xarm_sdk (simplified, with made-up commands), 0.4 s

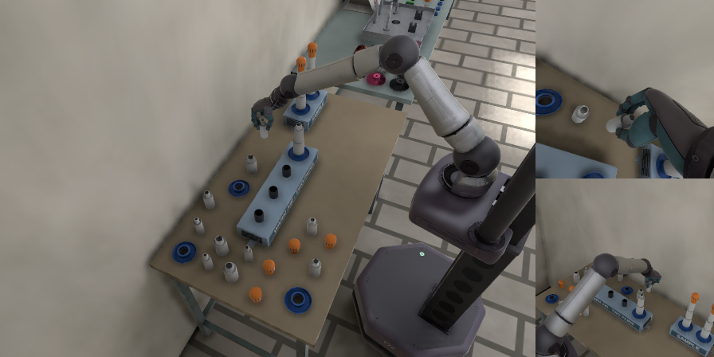R 738 125 940, 0 0 -100, 99 13 0, 18, tips 14 28 124, 27 60 125, 8 62 125, -10 41 57, -22 41 51. Base. Camera 15 886 1884, 44 -47 -77, -77 -64 -6
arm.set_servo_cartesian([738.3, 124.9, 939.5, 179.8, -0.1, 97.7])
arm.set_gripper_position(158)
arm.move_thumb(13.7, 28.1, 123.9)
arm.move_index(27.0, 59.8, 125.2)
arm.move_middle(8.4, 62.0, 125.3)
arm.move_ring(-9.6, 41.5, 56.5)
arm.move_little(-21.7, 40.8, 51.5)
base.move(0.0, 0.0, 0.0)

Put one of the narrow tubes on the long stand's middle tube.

arm.set_servo_cartesian([666.6, 89.4, 1016.3, 179.8, 0.0, 95.9])
arm.set_gripper_position(36)
arm.move_thumb(22.6, 71.3, 101.7)
arm.move_index(19.3, 36.4, 113.5)
arm.move_middle(4.8, 40.4, 113.7)
arm.move_ring(-10.6, 43.5, 55.5)
arm.move_little(-21.3, 40.9, 51.1)
